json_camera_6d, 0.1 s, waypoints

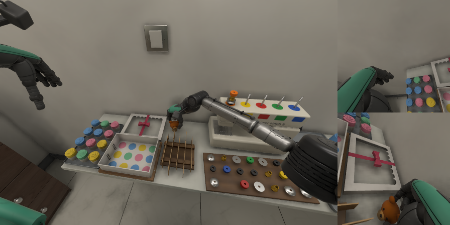R 30 57 649, 2 75 66, -70 -46 55, 28, tips 15 17 124, 15 77 125, 6 43 74, -10 41 66, -22 39 59. L -328 -55 349, 4 74 67, 29 63 -72, 96, tips 15 12 123, 21 -106 124, 4 -106 125, -13 -107 122, -28 -104 102. Base. Head 14 34. Camera 518, -3 -75 -66
{"right": {"position": [0.030, 0.057, 0.649], "rotation": [-0.716, 0.471, -0.515, -0.698, -0.459, 0.551], "gripper": 0.028, "thumb": [0.015, 0.017, 0.124], "index": [0.015, 0.077, 0.125], "middle": [0.006, 0.043, 0.074], "ring": [-0.010, 0.041, 0.066], "little": [-0.022, 0.039, 0.059]}, "left": {"position": [-0.328, -0.055, 0.349], "rotation": [0.956, -0.221, 0.192, 0.290, 0.631, -0.720], "gripper": 0.096, "thumb": [0.015, 0.012, 0.123], "index": [0.021, -0.106, 0.124], "middle": [0.004, -0.106, 0.125], "ring": [-0.013, -0.107, 0.122], "little": [-0.028, -0.104, 0.102]}, "base": [0.000, 0.000, 0.000], "head": [0.246, 0.593]}

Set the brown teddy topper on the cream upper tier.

{"right": {"position": [0.031, 0.058, 0.651], "rotation": [-0.716, 0.472, -0.515, -0.698, -0.458, 0.551], "gripper": 0.023, "thumb": [0.015, 0.021, 0.124], "index": [0.015, 0.072, 0.125], "middle": [0.006, 0.043, 0.073], "ring": [-0.010, 0.041, 0.066], "little": [-0.021, 0.039, 0.059]}, "left": {"position": [-0.328, -0.056, 0.349], "rotation": [0.958, -0.220, 0.187, 0.286, 0.633, -0.719], "gripper": 0.096, "thumb": [0.015, 0.012, 0.123], "index": [0.021, -0.106, 0.124], "middle": [0.004, -0.106, 0.125], "ring": [-0.013, -0.107, 0.122], "little": [-0.028, -0.104, 0.102]}, "base": [0.000, 0.000, 0.000], "head": [0.237, 0.595]}
